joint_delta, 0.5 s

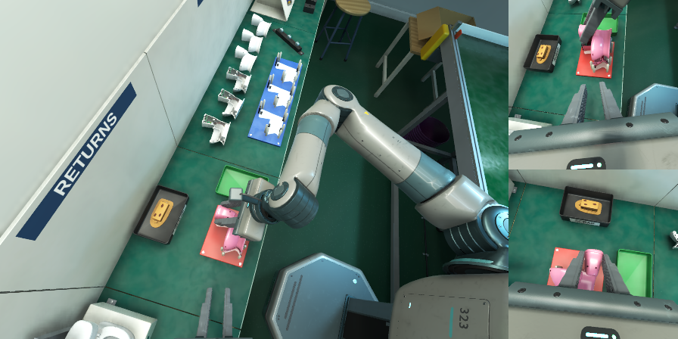R joints 84 33 -75 123 -118 97 78, 612 -100 87, 50 6 -86, 12 -99 0, 39. L joints 78 47 -65 126 -92 71 9, 541 78 120, 22 -57 -79, -93 -36 0, 28. Torso joints 554. Base. Camera 547 45 699, 6 -44 -90, -92 -37 13

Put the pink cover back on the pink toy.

R479506486521451490512497 B500500500
